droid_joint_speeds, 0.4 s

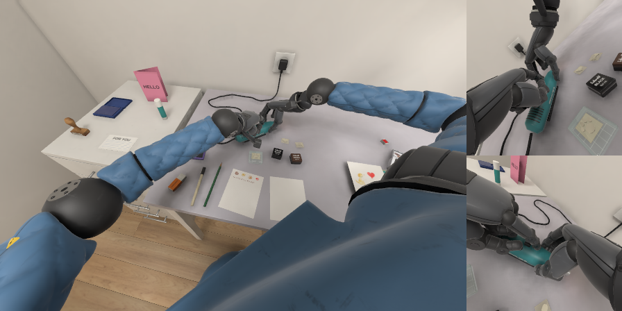R joints -15 81 16 117 69 -44 40, 499 -415 33, 2 28 -96, 100 -10 0, 32, tips 17 23 123, 26 73 125, 6 71 124, -14 42 56. L joints 83 -21 -88 63 46 -42 31, 489 -330 40, 11 -24 -97, -44 86 -26, 0, tips 36 -77 94, 30 -111 120, 6 -41 64, -13 -38 59. Torso joints 216. Camera 179 -43 458, 51 -33 -80, -55 -84 0

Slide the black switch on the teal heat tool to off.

[0.00, 0.00, 0.00, 0.00, 0.00, 0.00, 0.00, 0.82, 0.000, 0.000, 0.000, 0.000, 0.000, 0.000, 0.000, 0.000, 0.000, 0.000, 0.000, 0.000, -0.01, 0.04, 0.00, 0.07, -0.03, -0.01, 0.02, 1.00, 0.000, 0.000, 0.000, 0.000, 0.000, 0.000, 0.000, 0.000, 0.000, 0.000, 0.000, 0.000, 0.000]
